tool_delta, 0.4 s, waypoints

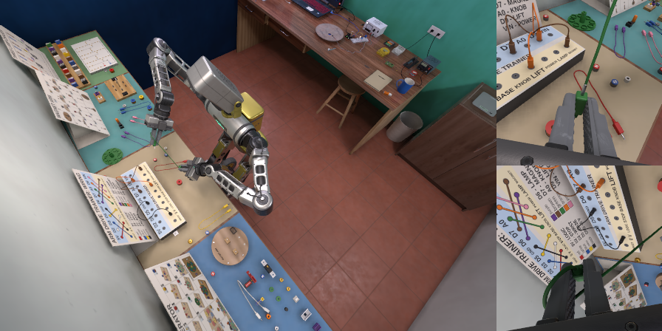R -365 916 588, -30 70 -64, 75 59 29, 11. L -260 1074 539, -82 50 28, 33 0 95, 11. Base. Camera 1245, 7 88 47, 100 -8 0

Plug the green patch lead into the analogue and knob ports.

R476478478504503566489 L499500500500500500489 B500500500
